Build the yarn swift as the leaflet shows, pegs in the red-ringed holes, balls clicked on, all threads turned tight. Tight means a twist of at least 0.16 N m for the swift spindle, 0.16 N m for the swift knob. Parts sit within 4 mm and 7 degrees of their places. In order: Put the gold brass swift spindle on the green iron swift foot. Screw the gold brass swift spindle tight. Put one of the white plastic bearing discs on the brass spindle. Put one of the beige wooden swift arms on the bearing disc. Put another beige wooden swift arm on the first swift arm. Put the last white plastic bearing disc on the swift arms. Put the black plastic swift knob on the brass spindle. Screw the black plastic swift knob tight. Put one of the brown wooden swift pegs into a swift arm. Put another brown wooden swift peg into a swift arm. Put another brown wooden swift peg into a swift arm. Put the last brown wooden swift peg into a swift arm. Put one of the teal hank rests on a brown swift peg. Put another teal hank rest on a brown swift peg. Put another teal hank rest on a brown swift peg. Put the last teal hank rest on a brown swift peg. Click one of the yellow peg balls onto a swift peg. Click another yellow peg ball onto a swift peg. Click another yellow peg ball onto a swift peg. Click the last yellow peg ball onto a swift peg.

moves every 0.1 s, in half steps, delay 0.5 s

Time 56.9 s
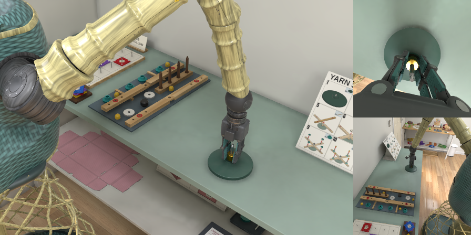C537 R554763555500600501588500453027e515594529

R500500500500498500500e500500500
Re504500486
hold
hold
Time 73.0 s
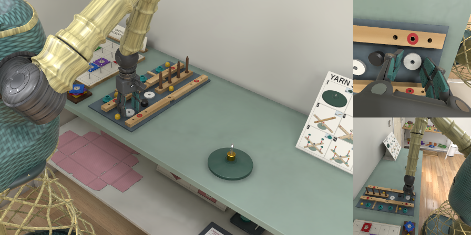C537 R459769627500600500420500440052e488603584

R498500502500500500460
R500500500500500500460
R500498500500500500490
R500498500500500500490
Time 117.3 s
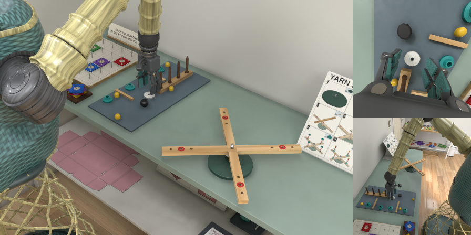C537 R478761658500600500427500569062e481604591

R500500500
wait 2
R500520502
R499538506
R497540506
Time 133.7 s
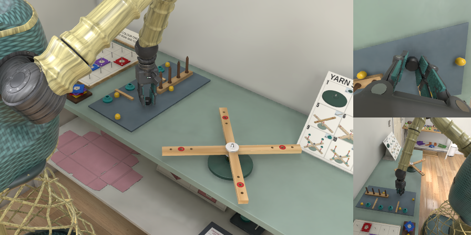C537 R480760633500600501408501461029e500602571

R565478427498462500500e546502391
R565480425498460500500e538504390
R565480427500460500500e532504389
R565478427500462500500e526506389
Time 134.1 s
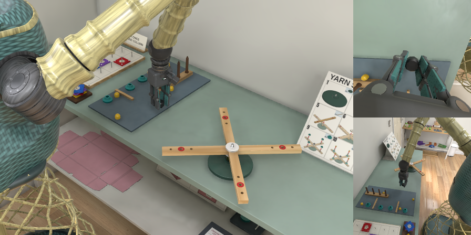C537 R494754617500600501423501436029e512600548

R565478427498462500500e522508388
R565480427498460500500e516512391
R567480427500460498500e510512390
R565478427500460498500e506514390
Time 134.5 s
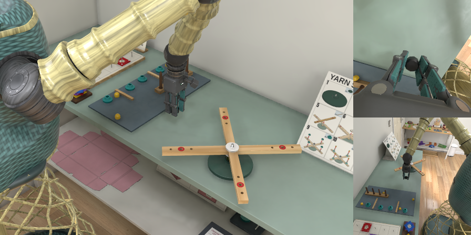C537 R506750602500600500443500418029e520601529

R565478427498460500500e501516393
R567478425498460500500e497520394
R565482427500462500500e494522400
R563484428500462498500e491524408
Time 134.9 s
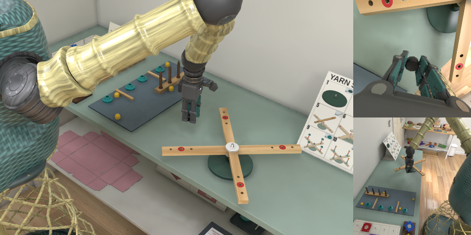C537 R523745584500600501473501404029e525603497

R560488434498464498500e490526418
R550496445498472500500
R538506457498478500500
R526508473498486498500
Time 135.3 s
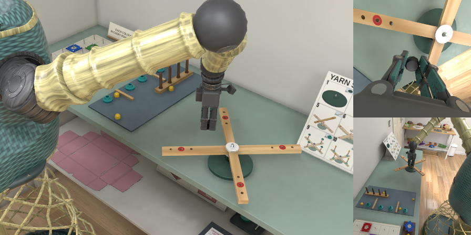C537 R535741569500600500499500400029e525607479

R514510486500492498500
hold
hold
R500498500
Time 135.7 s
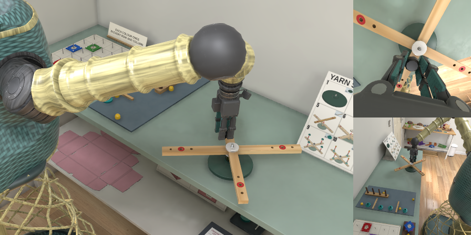C537 R548740554500600500525500403029e522614459

hold
hold
hold
hold
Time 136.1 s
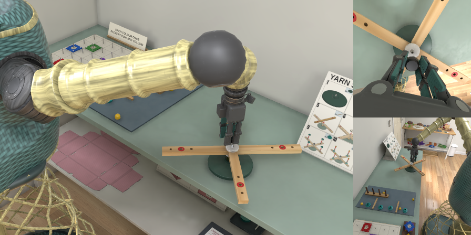C537 R550741552500600501528500404029e522615457

hold
hold
R497498504
hold
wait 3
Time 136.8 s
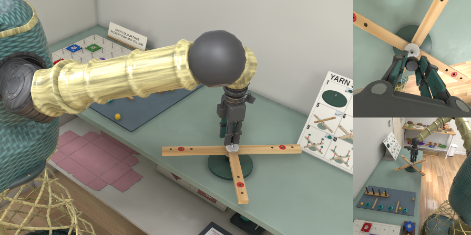C537 R550741552500600500528500404029e522615457

R502500502
R507500505
R509500507
R509502507
R507502507
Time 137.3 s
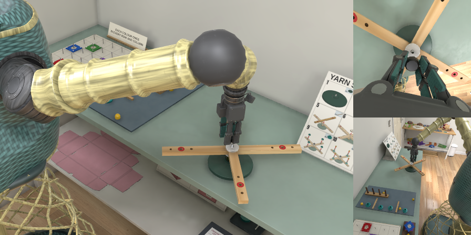C537 R550741552500600500528500404029e522615457

R505504505
R505506505
R505506505
R505508505
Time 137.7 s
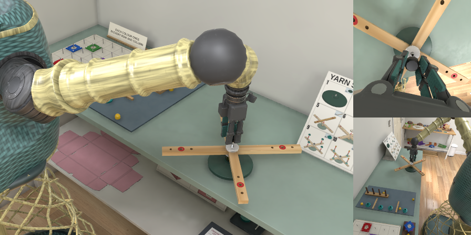C537 R552742553500600500528500404029e523615459

R504508503
R500510502e506510503
R498510502
R498510500
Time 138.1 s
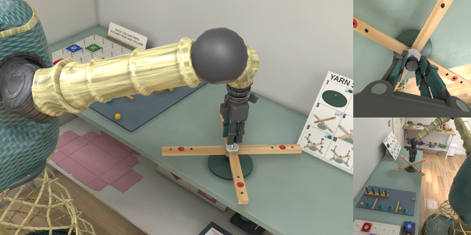C537 R553743554500600500528500404029e524615460

R500510500
R498510502
R498510502
R500498502
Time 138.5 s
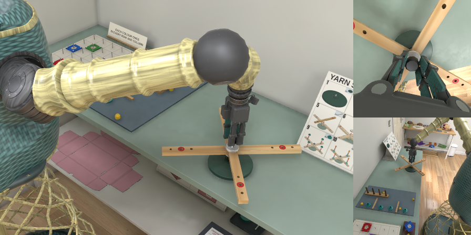C537 R553745555500600500528500404029e525617462

hold
hold
hold
hold
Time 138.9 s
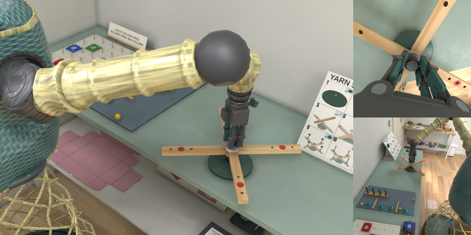C537 R554747554500600500528500404029e525617462

hold
R498500502500544500500
R498500502500586500500e497480522
R498500502500602500500
R498500500500602500500e495474523
R498500500500604500500
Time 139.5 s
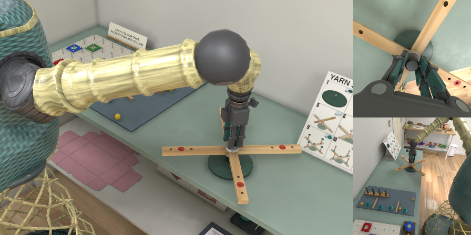C537 R554747554500600500528500404029e525617463

R498500498500606500500e491468531
R498500498500606500500
R498500498500606500500e488462541
R496500497498608500500
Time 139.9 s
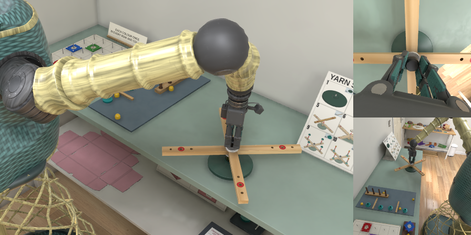C537 R554747554500600500459500409029e524612468

R496500497498610502500e486460555
R496500497498612502500
R496500497498616502500e480458568
R494500497498618502500
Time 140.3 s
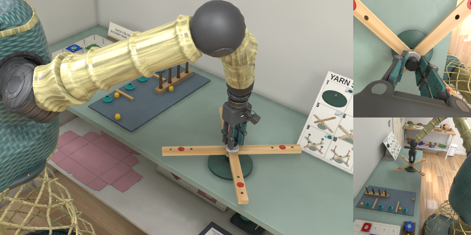C537 R554747554500600501406501466029e522604475

R494500499498620502500e477462577
R494500499498618502500
R494500499500618502500
R494500499500618502500e475474577
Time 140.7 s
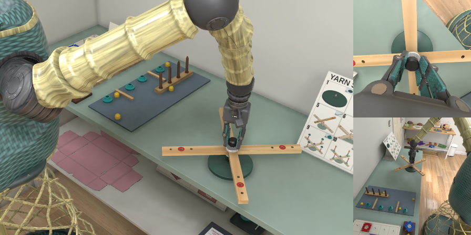C537 R554747554500600501408500538029e520597485

R494500499498620502500
R494500499498620502500e475484575
R496500499500618502500
R496500499500620502500
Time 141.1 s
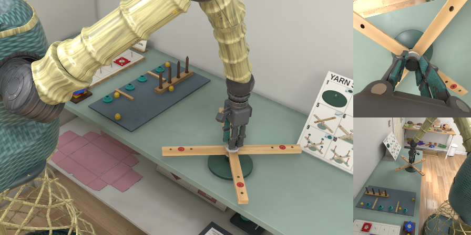C537 R554747554501600501483499599029e513586507

R496500501498618502500
R496500501498616500500e474496571
R496500501498588500500
R498500500500558502500
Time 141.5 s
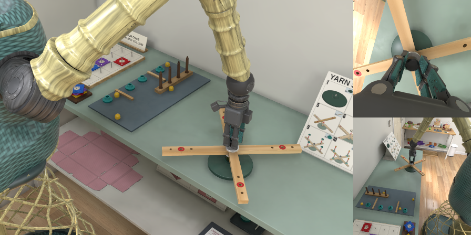C537 R554747555500600501558499581029e509583519

R498500500500542502500
R498500502498540500500
R498500502498540500500
R498500502500536502500
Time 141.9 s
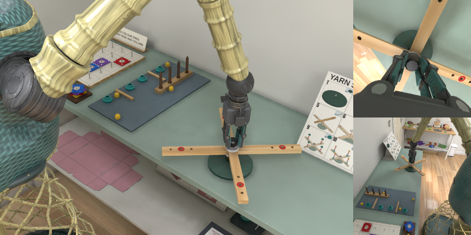C537 R553747555501600501600499509029e504582534

R498500502500524502500
hold
hold
R498500502500500500515
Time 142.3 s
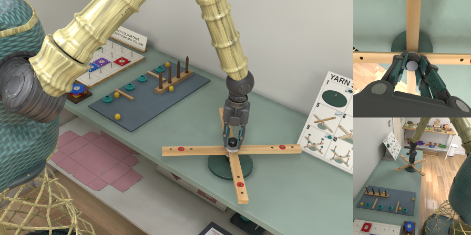C537 R553747555501600500597499476029e501582540

hold
hold
R500498500
R500498500500494502500
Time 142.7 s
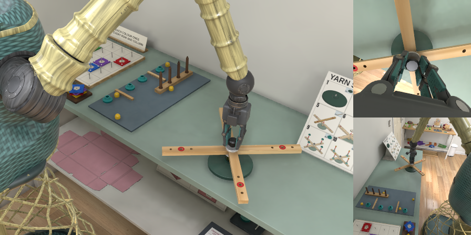C537 R553747555500600500592500462029e500582544

R498500500500454502500
R498500500500408500500
R500500498500386500500e526498431
R500500498500382500500
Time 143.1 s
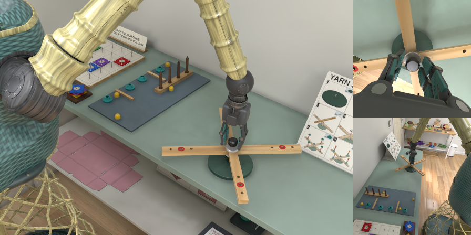C537 R553747555501600500592500462045e500582544

R500500498500382500500
R498500500500382500500
R498498502502384502500e529512421
R500498500500382502500e531516413
